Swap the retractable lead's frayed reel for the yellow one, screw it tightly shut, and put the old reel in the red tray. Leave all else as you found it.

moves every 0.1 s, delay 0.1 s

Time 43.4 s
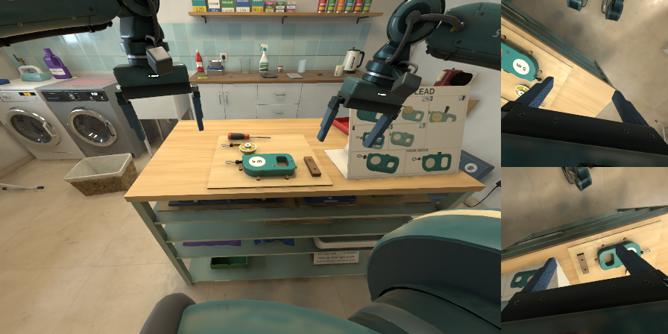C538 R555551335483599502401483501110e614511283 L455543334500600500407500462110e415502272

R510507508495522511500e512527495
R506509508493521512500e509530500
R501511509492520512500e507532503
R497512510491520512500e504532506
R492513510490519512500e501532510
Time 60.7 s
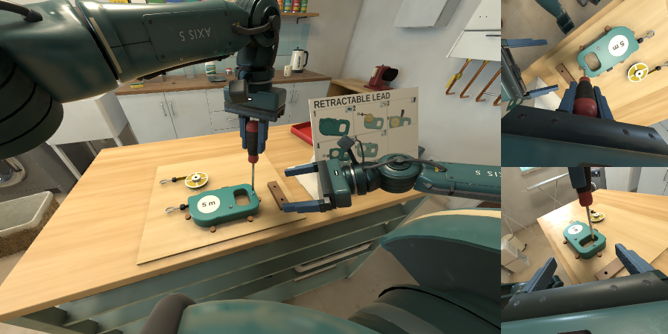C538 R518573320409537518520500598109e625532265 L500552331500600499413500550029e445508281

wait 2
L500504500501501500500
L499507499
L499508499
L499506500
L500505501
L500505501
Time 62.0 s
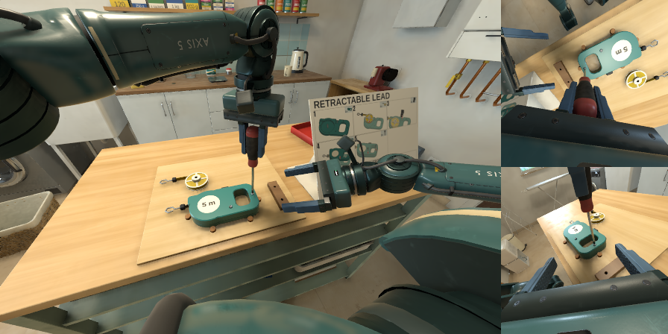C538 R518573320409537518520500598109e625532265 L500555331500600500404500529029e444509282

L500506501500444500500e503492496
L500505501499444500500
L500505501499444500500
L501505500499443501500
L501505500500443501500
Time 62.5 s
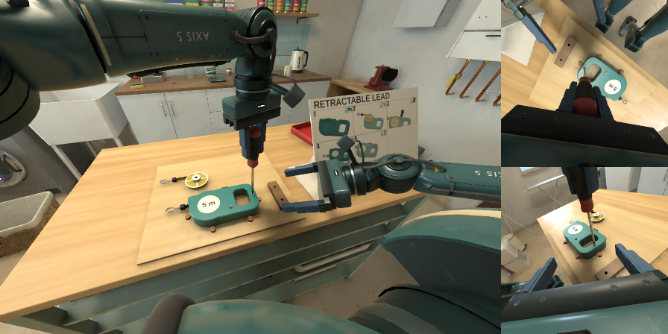C538 R518573320409537518520500598109e625532265 L499555332501600500427501431029e445504279

L500505500500444501500e506491494
L500505500499443500500e507491494
L500505500499443500500e507492494
L501505499499443501500
L501505499499444501500
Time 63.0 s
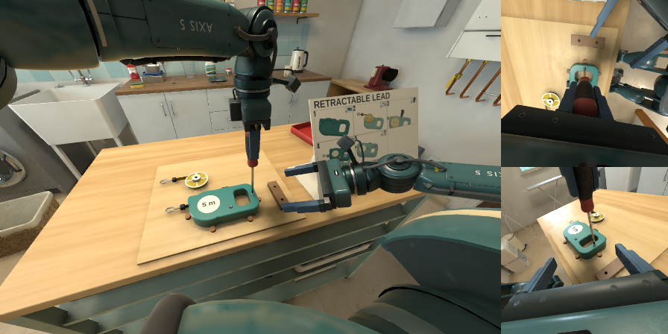C538 R518573320409537518520500598109e625532265 L499555332501600501525500403029e448499276

L500505499499444500500e502498499
L500505499499443500500e498502502
L500505499499443500500e500501501
L501505499499444500500e501501501
L501505499499444500500e502500500
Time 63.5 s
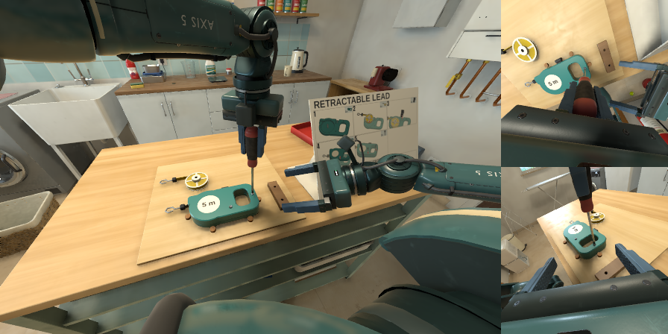C538 R518573320409537518520500598109e625532265 L499555332501600501597500474029e449498275

L501505499499443500500e501502501
L501505499499443500500e500502501
L501505500499444500500e500501501
L501505500499444500500e500502502
L501505500499443500500e500502501
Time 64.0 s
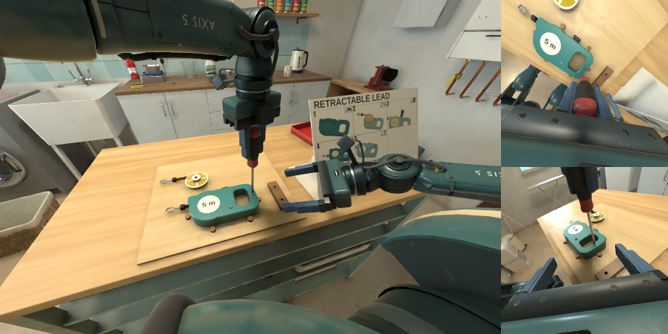C538 R518573320409537518520500598109e625532265 L499555331500600501570500571029e450498275

L501505500500447500500e498503502
L501505500500467500500
L501505500500488499500
hold
L501505500
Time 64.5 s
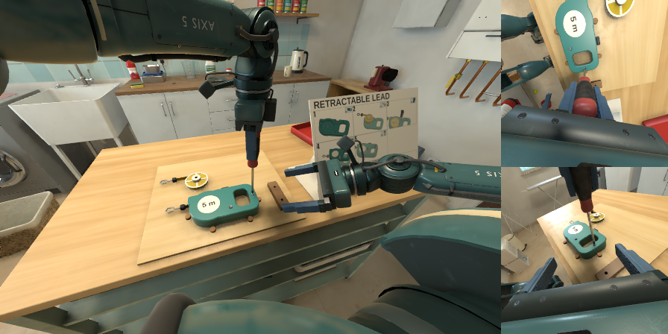C538 R518573320409537518520500598109e625532265 L499555331500600501516499599029e449498275

L501504500500501500500
L501500500500504500500
L501495500500511500500
L501494500500529500500
L500497500500546499500
L500500500500554500500
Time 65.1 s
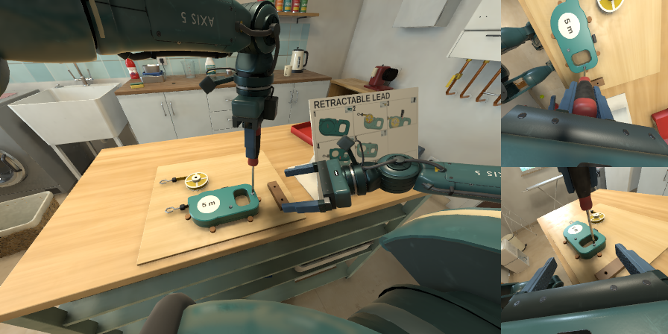C538 R518573320409537518520500598109e625532265 L499554331500600501537499593029e449498275

L500500500500556500500
L500499500500556500500
L500499501500556500500
L500500500500556500500
L501500500500555500500
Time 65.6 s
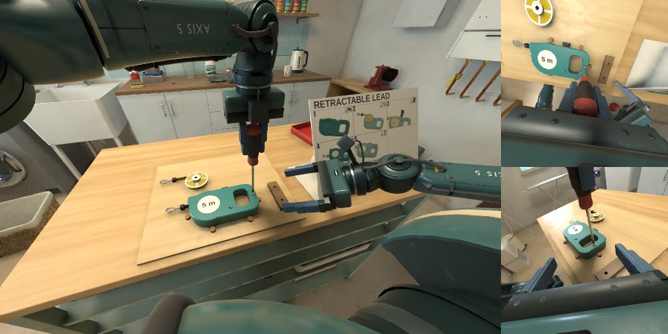C538 R518573320409537518520500598109e625532265 L499554331500600500600500504029e446504279

L500500500500555500500
L500500500500556499500
L500500500500556499500
L500500500501556500500e499504502
L500500500501556500500
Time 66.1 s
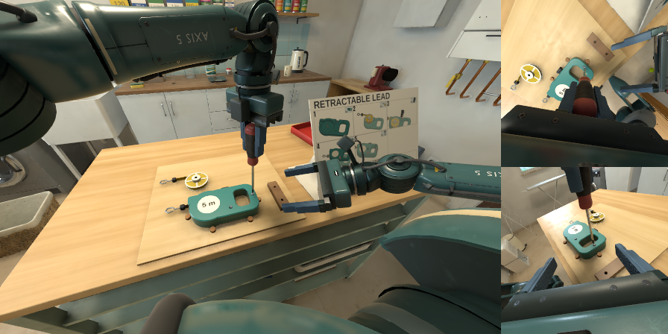C538 R518573320409537518520500598109e625532265 L500554331501600500562499422029e444508281

L500500500500556500500
L500500500500556500500
L500500500500556500500
L500500500500556500500
L500500500500556500500
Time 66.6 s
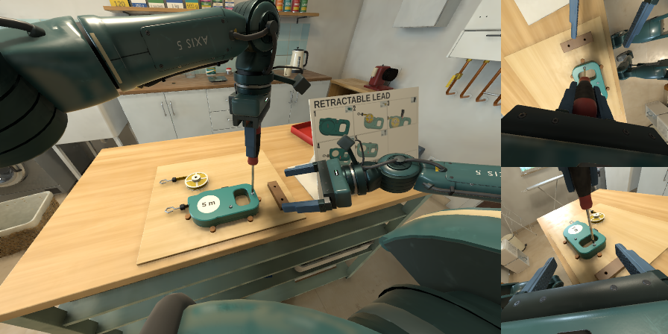C538 R518573320409537518520500598109e625532265 L499554331500600500462500407029e443511283

L500500500500555500500
L501500499500556500500
L500499500500556500500
L500500500500552500500
L500505500500533500500
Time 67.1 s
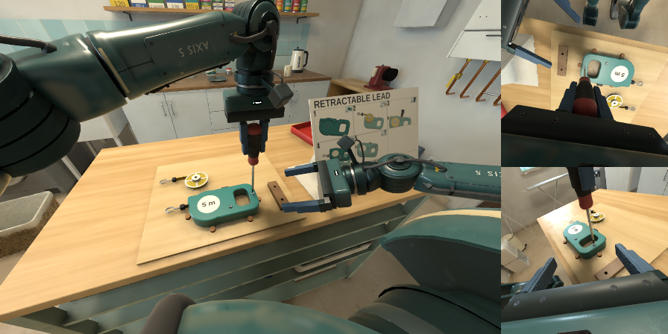C538 R518573320409537518520500598109e625532265 L500554331500600500401500487029e443514284

L500508500
L500506500500502500500
hold
hold
L500504500500476500500
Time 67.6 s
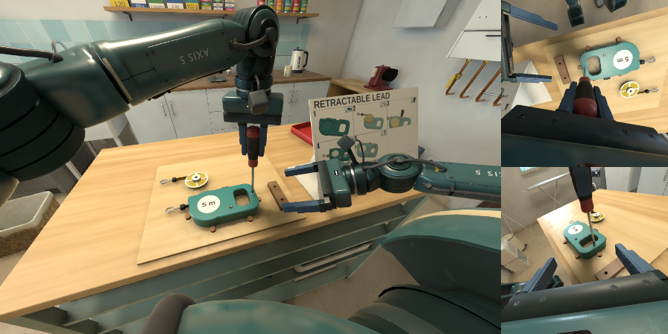C538 R518573320409537518520500598109e625532265 L500555331500600500401500517029e443516285

L500504500500452500500e499494498
L500504500500443500500
L500504500499442500500
L500504500499442500500
L500504500499442500500
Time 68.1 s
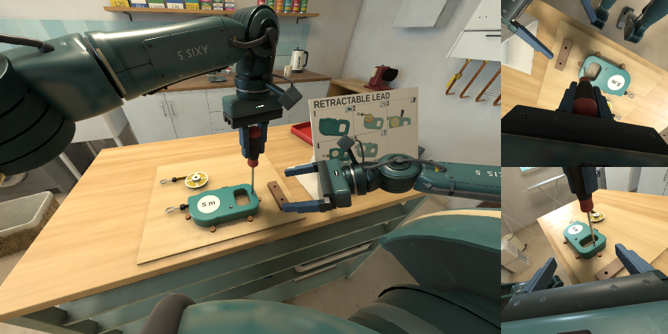C538 R518573320409537518520500598109e625532265 L500555331501600501418501443029e442513284

L500504500499442500500
L500504500499442500500
L500504500499443500500
L501504500499442500500
L501504499499442500500e503492497
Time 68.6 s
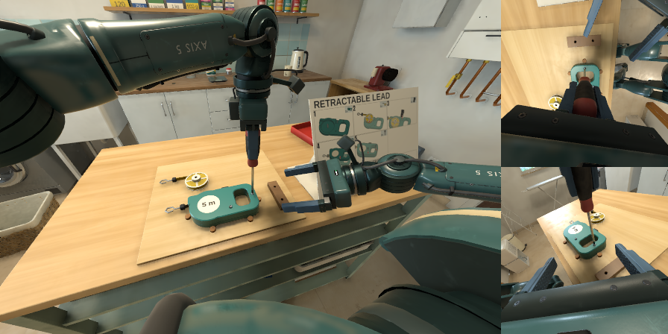C538 R518573320409537518520500598109e625532265 L499555331501600501510501401029e443510282

L501504499499442500500e503491496
L500504499499442500500e503492496
L500504499499442500500
L501504499499443500500
L501504499499442500500
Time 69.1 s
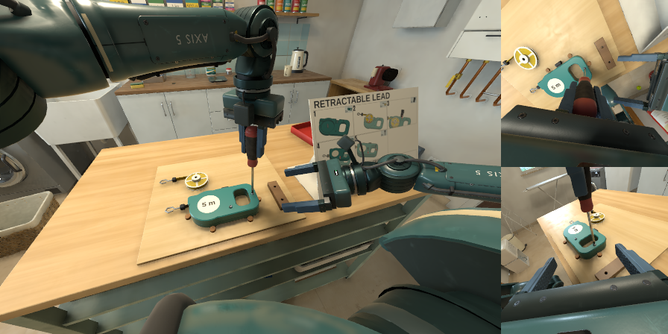C538 R518573320409537518520500598109e625532265 L499555331500600501592500462029e444506280

L501504499499442500500
L501504499499442500500
L501504500499442499500
L501504500499442499500
L501504500499443500500e507491494
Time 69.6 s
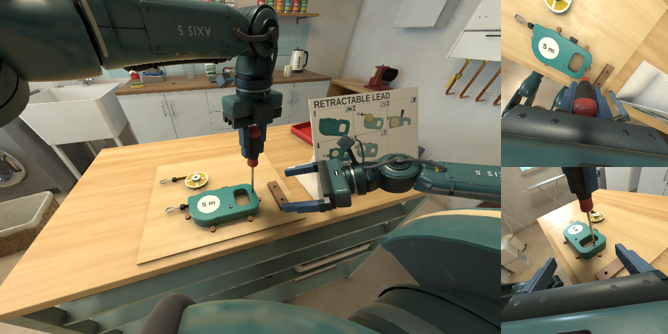C538 R518573320409537518520500598109e625532265 L499555331500600501578499563029e446502278

L502504499499447500500e508490493
L501499499500469500500e505494496
L501495499500498500500
L500494500500526500500
L500497500500546499500
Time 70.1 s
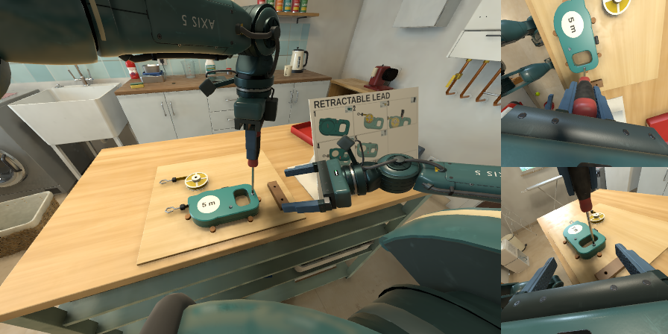C538 R518573320409537518520500598109e625532265 L499554331500600501524500597029e449498275

L500500501500554500500
L500500501500555500500
L500500500500556500500
L500500500500556500500
L500500500500556500500
